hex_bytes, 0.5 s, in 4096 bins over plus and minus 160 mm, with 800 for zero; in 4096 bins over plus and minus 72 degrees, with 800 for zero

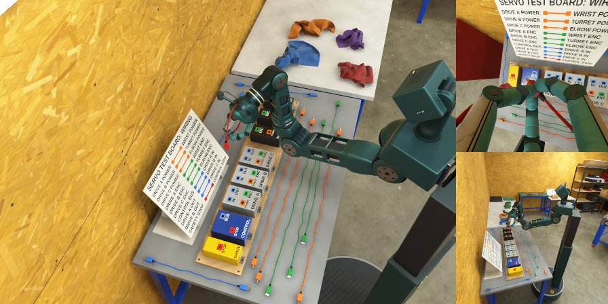R -48 1077 931, -47 87 -13, 59 42 69, 2, tips 0 -1 146, 12 7 152, -12 7 152. Base. Camera 1556, -4 78 62, 100 5 0

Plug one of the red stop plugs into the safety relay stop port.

8DD9C57667F581E824F67800800800800800800800800800800800800
